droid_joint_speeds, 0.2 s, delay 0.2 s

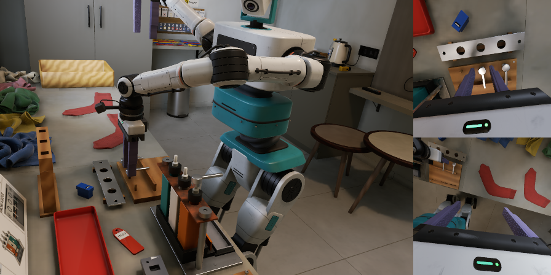R joints 147 57 -104 106 130 -113 53, 330 -283 1194, 0 0 -100, 0 -100 0, 128. L joints 96 6 -115 76 -78 68 -121, 493 7 833, 1 0 -100, -13 -99 0, 44. Torso joints 346. Base. Camera 845 884 1362, -53 -75 -40, -84 54 10

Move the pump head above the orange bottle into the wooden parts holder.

[0.00, 0.00, 0.00, 0.00, 0.00, 0.00, 0.00, 0.00, 0.40, 0.47, 0.19, 0.38, 0.18, 0.34, -0.12, 0.66, 0.000, 0.000, 0.000, 0.00]
